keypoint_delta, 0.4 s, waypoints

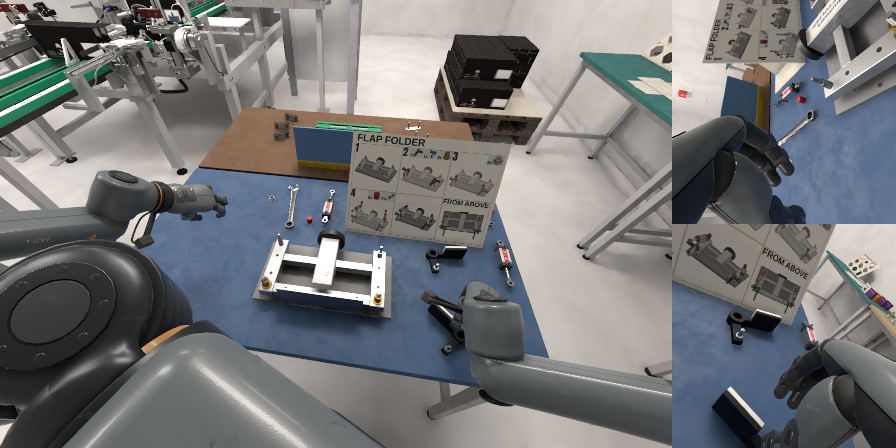R 275 569 237, 0 100 2, 64 -2 77, 33, tips 16 22 124, 26 72 125, 6 72 125, -13 40 66. L -331 504 470, -21 88 44, -91 0 -43, 30, tips 17 -24 123, 26 -70 124, 6 -70 124, -13 -40 67. Base. Head 31 49. Camera 658, 0 76 66, 100 0 0

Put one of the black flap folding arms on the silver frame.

R492504516498499506508500483t500500500i500500500m500499500r500500500 L489500501492498498499498503t500500500i500500500m500500500r500500500 B500500500 E497500
